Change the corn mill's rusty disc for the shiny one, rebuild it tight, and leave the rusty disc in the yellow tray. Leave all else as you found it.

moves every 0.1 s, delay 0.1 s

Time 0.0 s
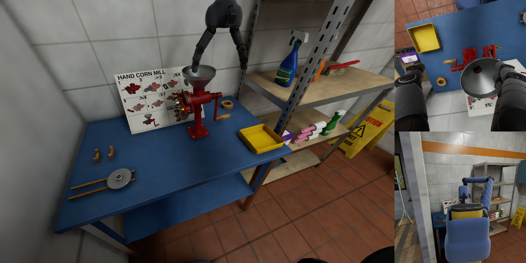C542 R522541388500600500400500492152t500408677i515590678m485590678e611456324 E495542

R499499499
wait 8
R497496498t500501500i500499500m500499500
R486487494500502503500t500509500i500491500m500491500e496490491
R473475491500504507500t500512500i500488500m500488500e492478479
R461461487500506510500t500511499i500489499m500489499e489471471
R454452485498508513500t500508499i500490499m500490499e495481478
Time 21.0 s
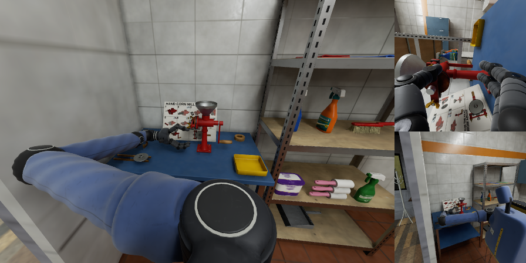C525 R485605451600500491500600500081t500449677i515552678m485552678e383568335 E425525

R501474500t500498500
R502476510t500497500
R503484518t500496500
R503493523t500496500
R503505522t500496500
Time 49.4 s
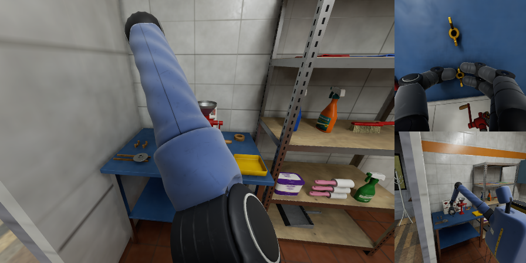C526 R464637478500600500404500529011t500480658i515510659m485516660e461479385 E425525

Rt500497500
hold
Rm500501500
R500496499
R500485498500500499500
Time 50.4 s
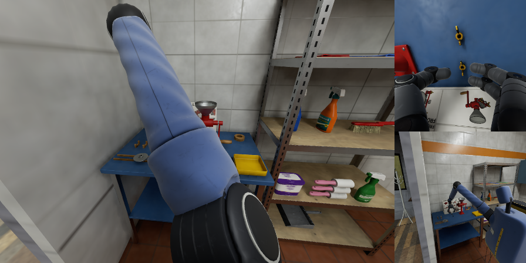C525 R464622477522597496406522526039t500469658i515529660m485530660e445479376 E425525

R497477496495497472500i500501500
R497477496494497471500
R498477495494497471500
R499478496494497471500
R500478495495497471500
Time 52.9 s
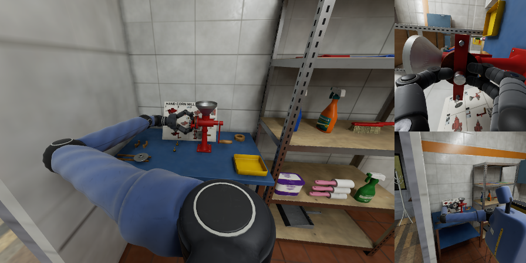C525 R496588470600501491499600500024t500475659i515522660m485522660e391572351 E425525

Rt500503500i500495500m500495500
Rt500499500i500500501m500495500
Rt500502498i500498498m500497498
Rt500507496i500494497m500495497
Rt500511494i500492495m500492495
Rt500510496i500492497
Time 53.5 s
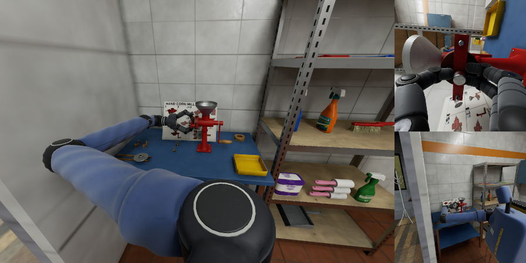C525 R496588469600501491499600500019t500477657i515519659m485519660e391572351 E425525

Rt500510496i500491497m500491496
R501498499
hold
Ri500491496
hold
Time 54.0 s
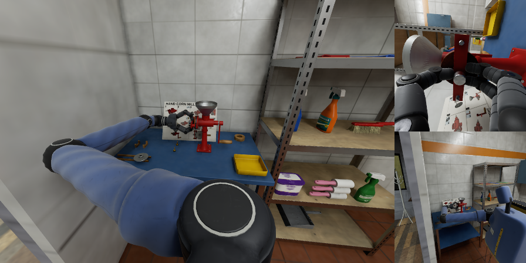C525 R496588470600501491499600500019t500477658i515518660m485518660e391572351 E425525

hold
R500498498
R495498499
R489498500
R485498500
R485498500
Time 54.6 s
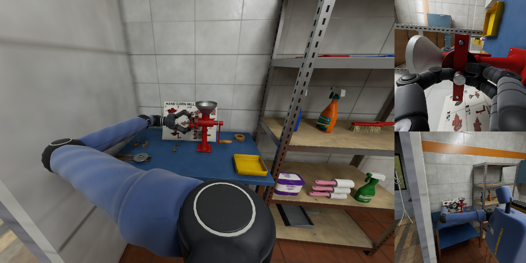C525 R492588470600501491499600500019t500477658i515518660m485518660e390571350 E425525

R486497500
R486497500
R483498500
R480499499
R474501492501500504500
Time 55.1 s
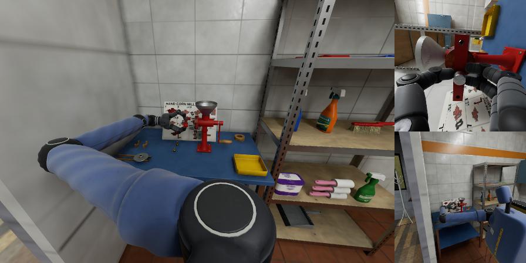C525 R484588470600501491499600500018t500478658i515518660m485518660e390570349 E425525

R469504483501500510500
R472508471501500516500
R478511463502500521500e494431480
R480514459502500524500e499426479
R480516458502501526500e504423481
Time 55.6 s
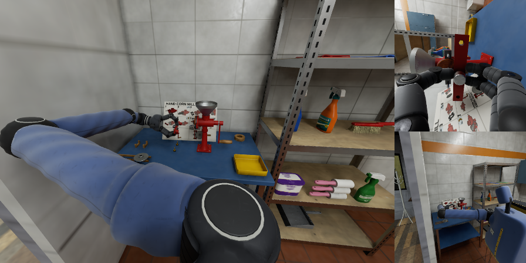C525 R469595456595529493471596503018t500478658i515518660m485518660e385541337 E425525

R483517462502501527500e513423488
R488517469502501528500e521422495
R493518476502501529500e529423503
R496517480502501529500
R499517483502501529500
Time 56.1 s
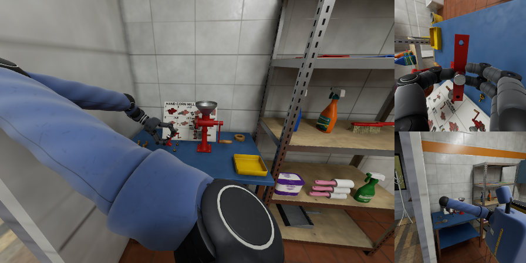C525 R462606442574567494434575506018t500478658i515518660m485518660e391510331 E425525

R501518486502501529500
R501518487502500529500
R501518487503500529500
R501518487503500528500
R502518487502500526500
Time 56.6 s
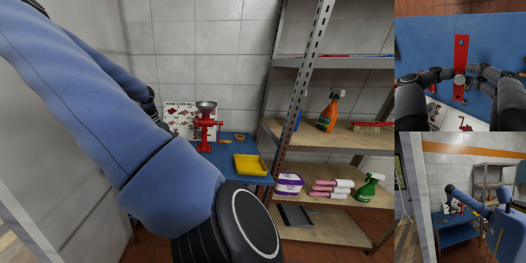C525 R460619435528596498404528508018t500477658i515518660m485518660e415476339 E425525

R502518489502500523500
R501520492502500519500
R501522494501500512500
R502523497500500506500
R501518498
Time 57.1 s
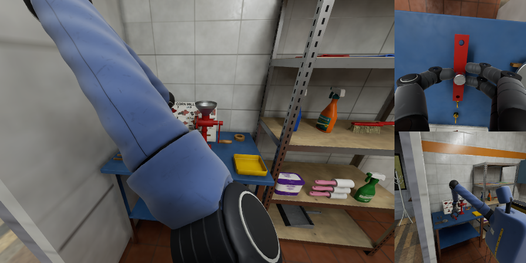C525 R459631431500600500400500509018t500477658i515518660m485518660e428471351 E425525

R501509499
R501501498t500505498i500495498m500495498
Rt500500501i500500501m500500501
Rt500499500i500501500m500501500
R501498499t500498499i500503500m500503500
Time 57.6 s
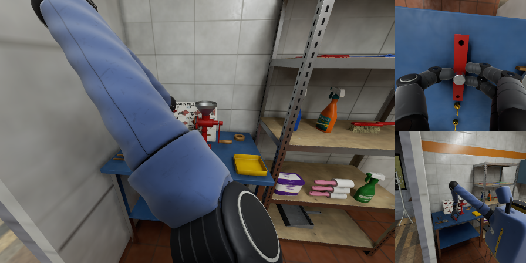C525 R460634431500600500400500508021t500476659i515519661m485519661e428472353 E425525

R501498499t500496499i500504499m500504499
Rt500493500i500509500m500509500
Rt500490500i500512500m500512500
Rt500493500
Rt500496501
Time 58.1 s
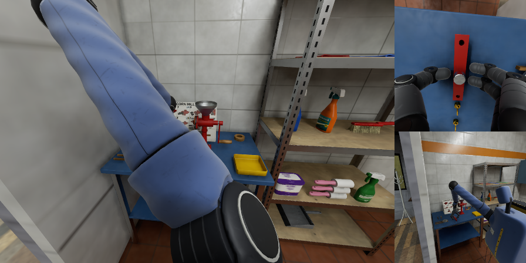C525 R460633431500600500400500508042t500466658i515531660m485531660e428472353 E425525

R501490499t500499501
R501476499
R501466503500500495500t500496506i500510512m500510512
R501462510499500486500t500487516i500513516m500513516
R499466518498500479500t500477516i500522515m500522515
